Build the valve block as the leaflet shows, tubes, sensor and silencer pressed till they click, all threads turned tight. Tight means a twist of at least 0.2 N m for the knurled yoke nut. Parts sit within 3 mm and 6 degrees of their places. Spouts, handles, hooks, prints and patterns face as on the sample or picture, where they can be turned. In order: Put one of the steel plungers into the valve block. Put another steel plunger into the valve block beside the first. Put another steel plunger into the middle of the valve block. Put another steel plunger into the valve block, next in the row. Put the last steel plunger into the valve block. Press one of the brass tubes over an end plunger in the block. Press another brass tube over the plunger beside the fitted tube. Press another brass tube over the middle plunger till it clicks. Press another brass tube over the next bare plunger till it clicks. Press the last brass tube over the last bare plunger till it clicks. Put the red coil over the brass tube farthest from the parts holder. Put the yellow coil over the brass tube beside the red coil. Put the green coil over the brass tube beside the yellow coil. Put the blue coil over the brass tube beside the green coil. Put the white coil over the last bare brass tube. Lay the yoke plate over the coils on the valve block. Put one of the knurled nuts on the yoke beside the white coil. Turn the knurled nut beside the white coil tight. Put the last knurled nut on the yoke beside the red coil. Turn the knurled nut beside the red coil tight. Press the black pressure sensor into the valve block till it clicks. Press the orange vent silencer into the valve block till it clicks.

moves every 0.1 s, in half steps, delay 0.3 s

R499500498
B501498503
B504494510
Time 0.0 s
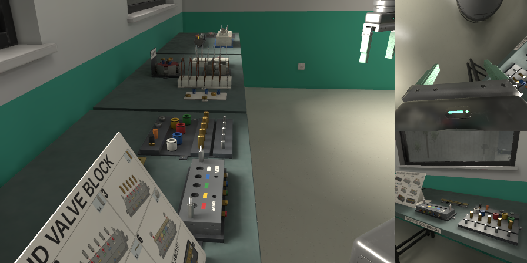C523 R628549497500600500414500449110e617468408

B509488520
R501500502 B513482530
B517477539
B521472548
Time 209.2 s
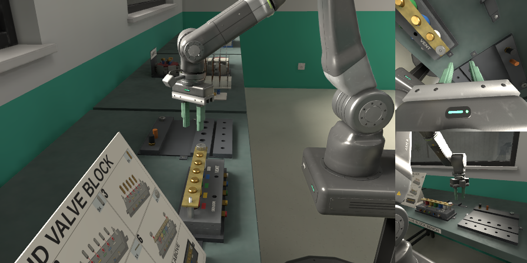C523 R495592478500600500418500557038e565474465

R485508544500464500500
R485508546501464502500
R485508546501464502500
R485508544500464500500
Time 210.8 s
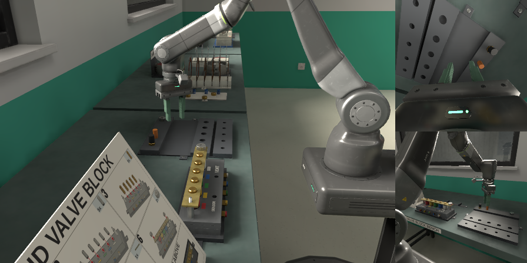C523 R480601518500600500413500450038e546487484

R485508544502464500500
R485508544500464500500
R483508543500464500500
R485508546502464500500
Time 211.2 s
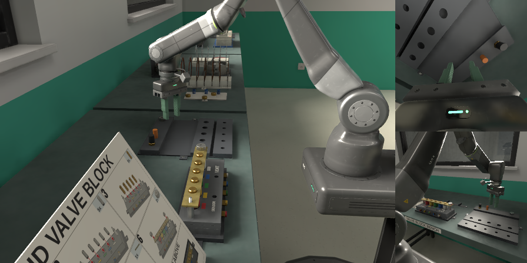C523 R476603529500600500431500428038e542491490

R485508544502464500500
R485508544500464500500
R483508543500464500500
R485510544500464500500
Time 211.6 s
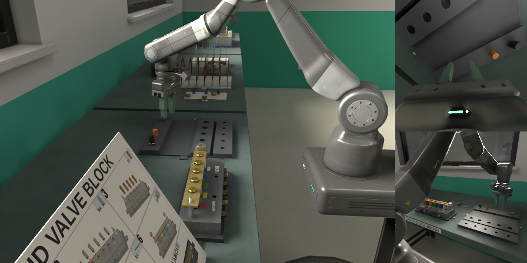C523 R472605538500600500450500413038e537497495

R485510544500464502500
R486512540501466502500
R488516532502474500500
R493514521500484500500
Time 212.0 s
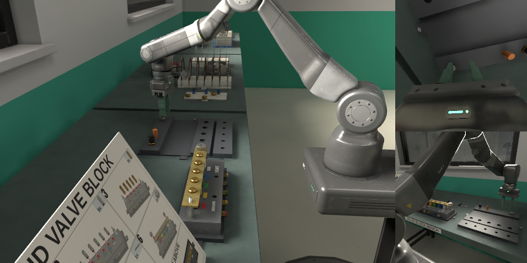C523 R468607549500600500480500402038e533503502

R498508510500492500500
hold
hold
hold
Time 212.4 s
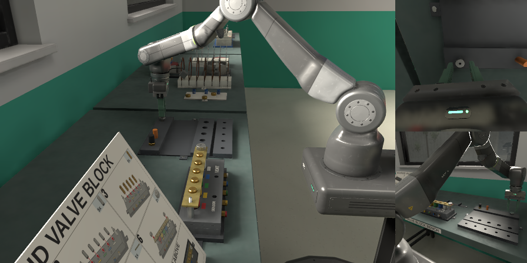C523 R465611557500600499500499400038e530509506

hold
R501498496
hold
R501498496
hold
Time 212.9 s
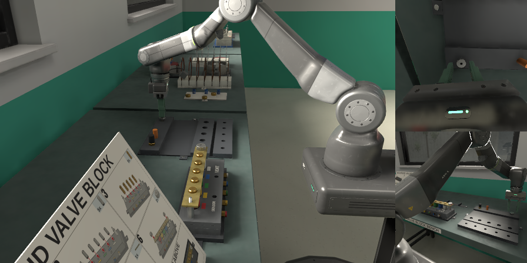C523 R465611557500600500501500400038e530509506

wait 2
R500506500
R500514500
R500520500
R500518500500500500462
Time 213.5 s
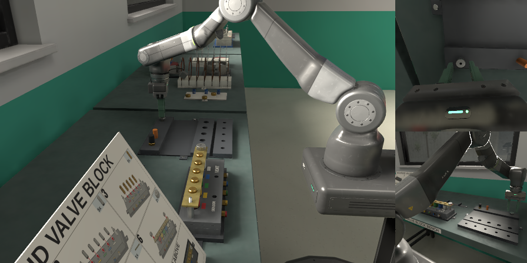C523 R465611557500600500501500400038e530509506

R502510499
R502504499
hold
hold
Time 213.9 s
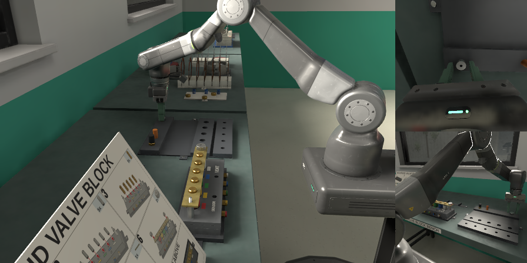C523 R465615557500600500501500400038e529512507

hold
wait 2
R500486498
R501472494502498500500
R507462473502486500500
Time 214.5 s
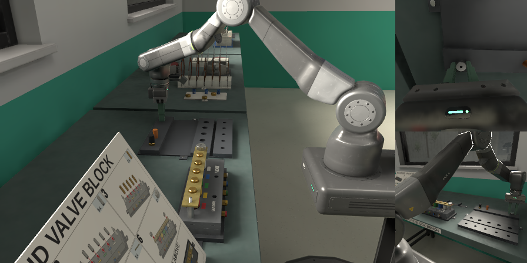C523 R465616557500600499501499400024e529512507

R512460449500472500500
R514468433500466500500
R515478428500466500500
R514484423500464500500
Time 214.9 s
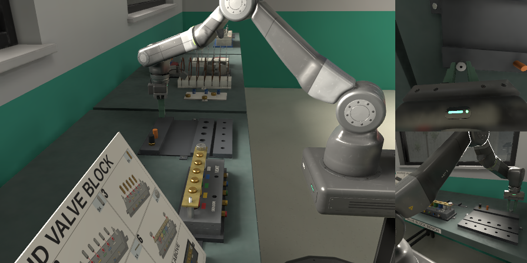C523 R466610553500600500509500400024e530508505

R514488423500464500500
R516490424500464500500
R516490424500464500500
R516490424498464500500
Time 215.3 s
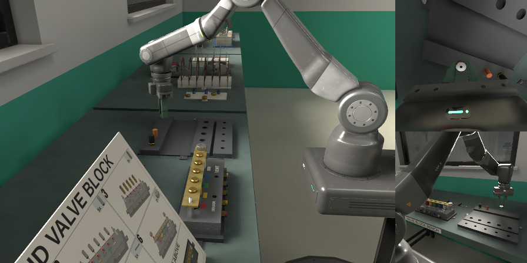C523 R468606537500600500535500406024e535499496

R516490426498464500500
R516488426500464500500
R516488424500464500500
R516490424500464500500
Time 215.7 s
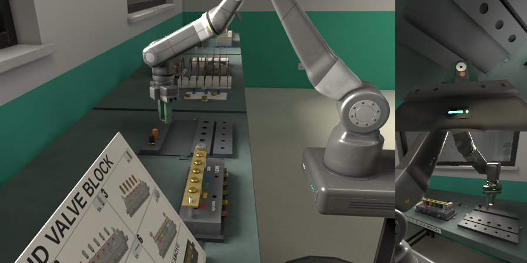C523 R472604521500600500560500420024e539493487

R514490425500464500500
R514490425500464500500
R516490424500466500500
R516490424500466500500
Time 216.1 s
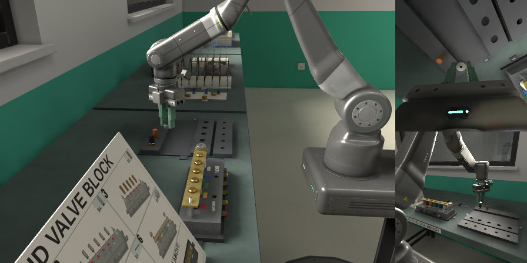C523 R474602506500600500578500437024e543488478

R516490426498464500500
R516490426498464500500
R516490426500464500500
R514488425500464500500
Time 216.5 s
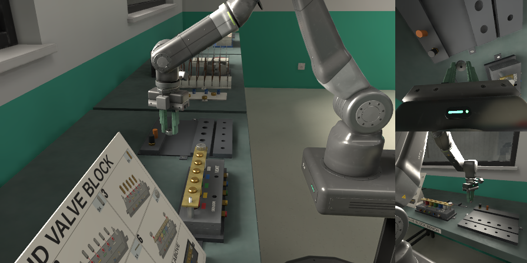C523 R478600487500600501593501464024e548484470

R516490426500464500500
R516490426500464500500
R516490426498464500500
R516490426498464500500
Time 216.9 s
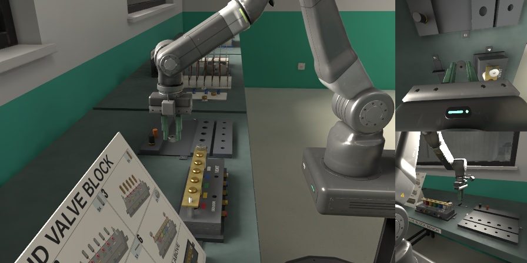C523 R481598470500600500600500491024e552481462

R516490426500464500500
R516490426500464500500
R516490426498466500500
R516490426498466500500
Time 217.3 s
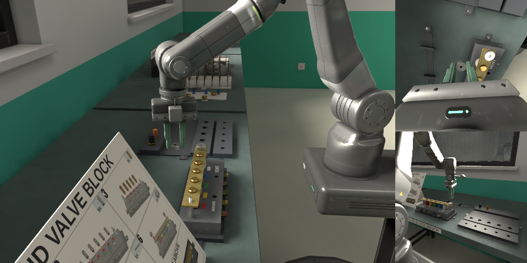C523 R484596454500600500598500519024e556480456

R515490428500464500500
R515490428500464500500
R518490426500464500500
R516488426498464501500
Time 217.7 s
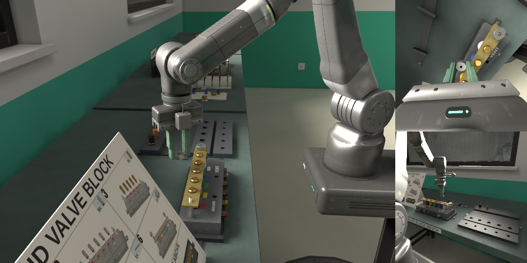C523 R487595437500600500589500545024e559479449

R515488428498464501500
R515492428500464500500
R516496426500464500500
R515504430498466500500
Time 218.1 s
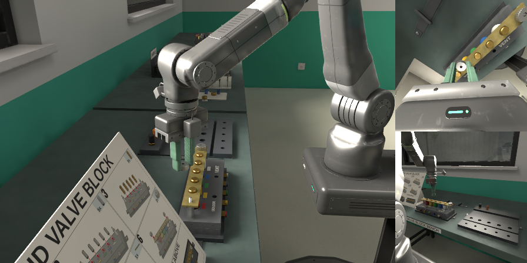C523 R490592420500600500573500568024e562479442

R515512438498468500500
R509520461500478500500
R505522487500488500500
R502514499
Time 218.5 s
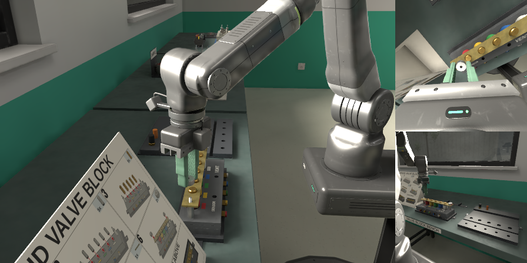C523 R493593404500600500552500585024e563481435

hold
hold
hold
hold
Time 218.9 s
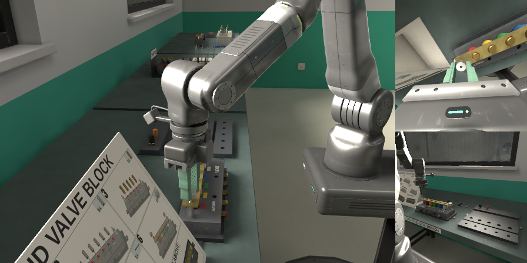C523 R494597400500600500545500589024e562483432

R503498505
R502498507
hold
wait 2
R502500500
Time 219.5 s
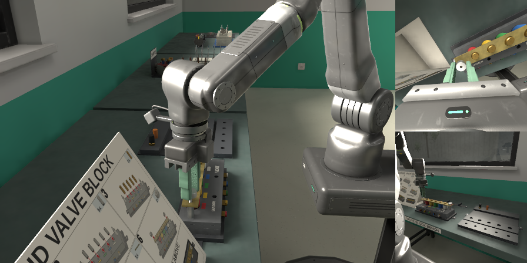C523 R494597401500600500545500589024e562483432

R502502500
R502504500
R501508502
R501510502
R501512502
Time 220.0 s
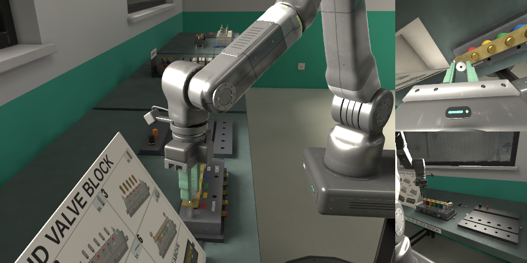C523 R494597400500600500545500589024e562483432

hold
hold
R502502500500542500500
R502502500500586500500
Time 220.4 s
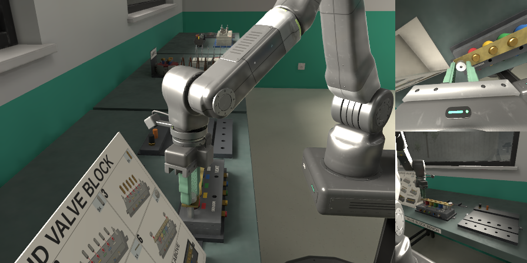C523 R494599401500600500545500589024e561484431

R502502500500602500500
R501502502500602500500
R501502502500602502500
R501502502500604502500
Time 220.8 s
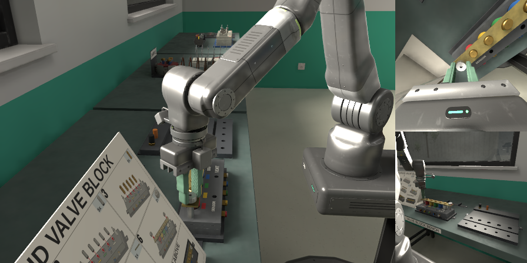C523 R494600401500600500577500564024e560484431

R502502500498604500500
R502502500498604500500
R502502500500604500500
R502502500500602500500
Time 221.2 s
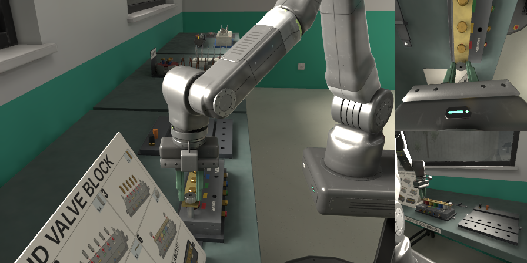C523 R494600401500600500600500501024e561484431

R502502500498602500500
R501502502498604500500
R501502502500604500500
R501502502500602500500
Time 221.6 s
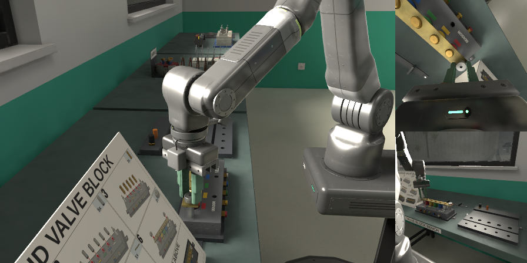C523 R494600401500600500564500423024e561484431

R502502500498602501500
R501502502500604500500
R501502502500604500500
R501502502498604500500
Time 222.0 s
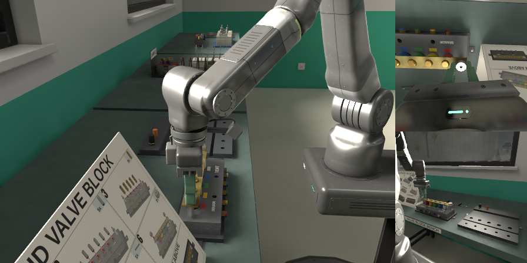C523 R494600400500600500502500400024e560484431

R501502502498604500500
R501502502500604500500
R501502502500602500500
R501502502500602502500
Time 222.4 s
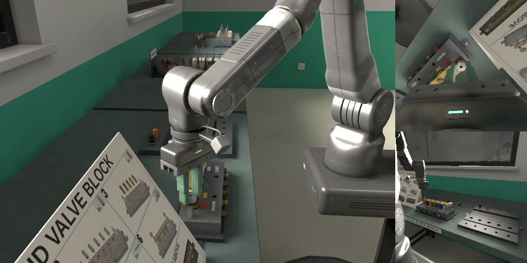C523 R494600400500600500424500436024e560484431

R501502502500604500500
R501502502500598500510
R501502502500564500508
R501502502500526500500
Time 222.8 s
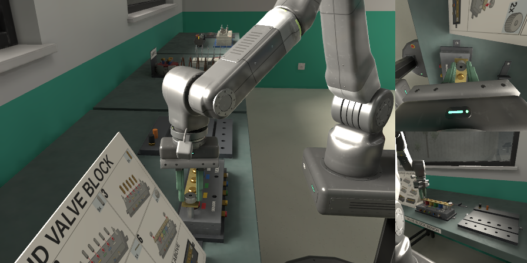C523 R494600400500600500400500508024e560484431

hold
R501502502500502500500
hold
hold
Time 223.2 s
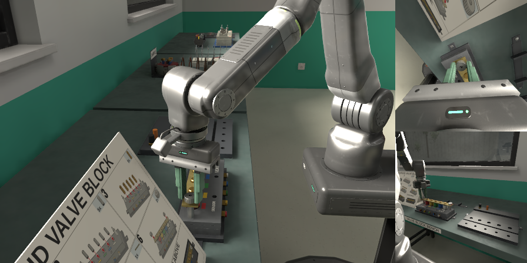C523 R494600400500600500411500545034e560484431

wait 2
R502498500500454502500
R502498500500408502500
R501498502500394500500
R501498502500394500500
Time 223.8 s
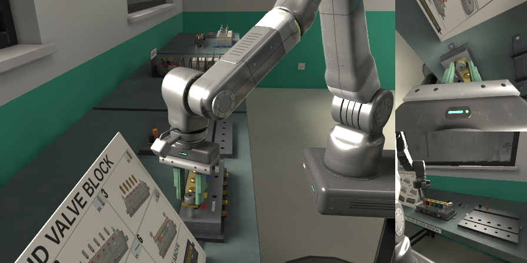C523 R494600401500600500411500546032e560484431

R502498500500392500500
R502498500500392500500
R501498502500392500500
R501498502500392500500
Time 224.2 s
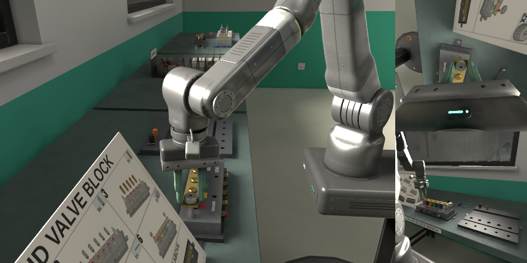C523 R494600401500600500402500483032e560484431

R501498502502392500500
R502498500502392500500
R502498500500394500500
R501498502500394500500
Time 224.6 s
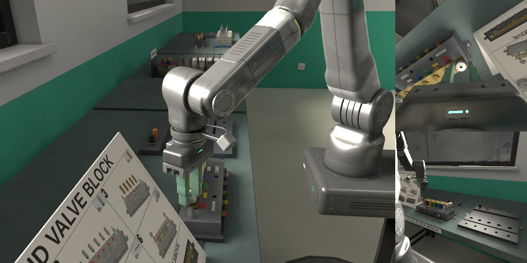C523 R494600401500600500455500411032e560484431

R501498502500392500500
R503498503500392500500
R501498502500392500500
R502498500500392500500
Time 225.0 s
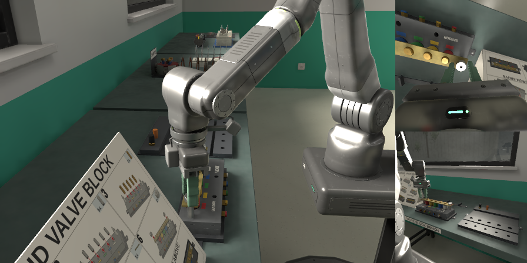C523 R494600400500600500535500406032e560484431

R502498500500392500500
R501498502500394502500
R501498502500394502500
R502498500502392500500
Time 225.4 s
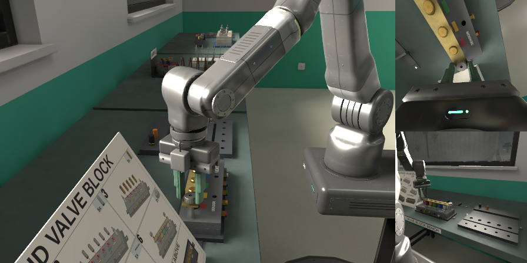C523 R494600401500600500589500453032e560484431

R502498500502392500500
R501498502500392500500
R501498502500392500500
R501498502500392500500
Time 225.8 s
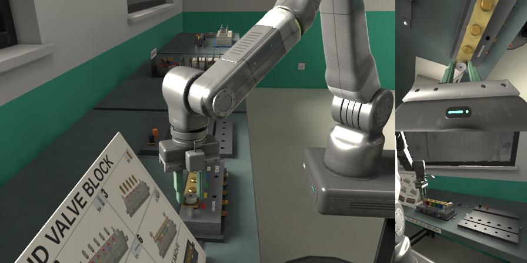C523 R494600400500600500590500543032e560484431

R504498501500392500500
R501498502500400500468
R501498502500436500500
R501498502500474500500
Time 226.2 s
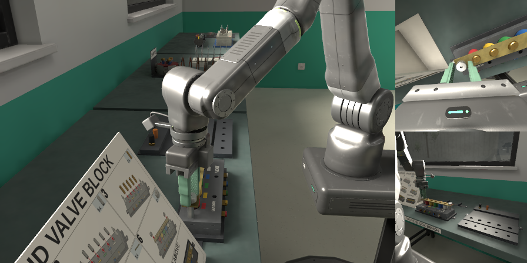C523 R494600400500600500529500596032e560484431

hold
hold
hold
hold
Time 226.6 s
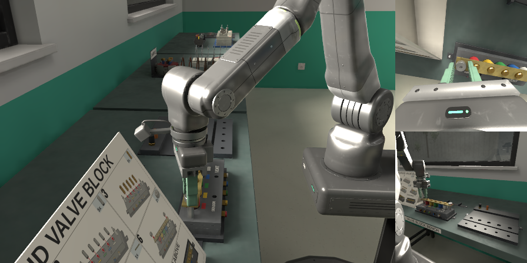C523 R494600401500600500480500598029e560484431

hold
R501498502500546502500
R501498502500590502500
R502498500498606500500
R502498500498608500500
R502498500500608500500
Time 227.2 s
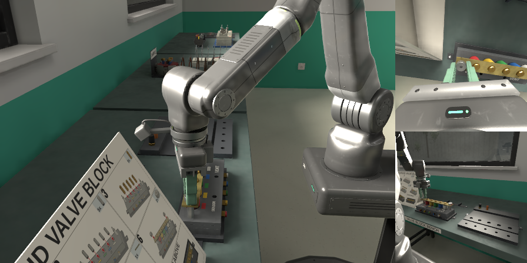C523 R494600401500600500494500600025e561484431

R502498500500608500500
R502498500498608501500
R502498500500606502500
R502498500500606500500
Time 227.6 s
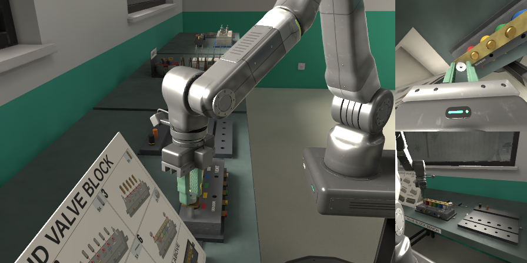C523 R494600401500600500568500573025e560484431

R502498500498608500500
R502498500498608501500
R502498500500608502500
R502498500500608500500
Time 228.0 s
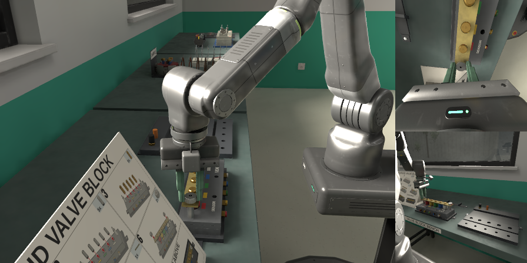C523 R494600401500600501600500500025e560484431

R502498500498608500500
R501498502498608501500
R500498502500608500500
R502498500500608500500
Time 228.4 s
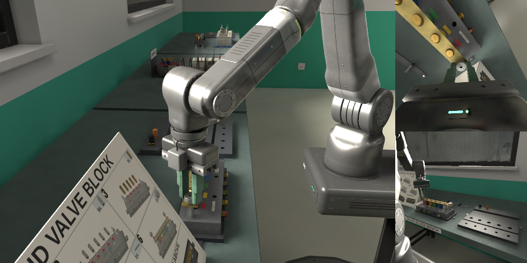C523 R494600401500600500567500426025e560484431

R502498500498608501500
R501498502498606501500
R501498502500608500500
R501498502500608500500
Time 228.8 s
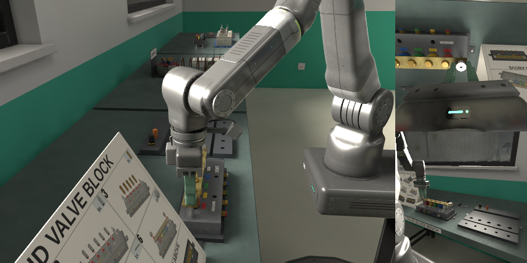C523 R494600400500600500491500400025e560484431

R501498502498608501500
R501498502498608500500
R501498502500608500500
R501498502500608500500
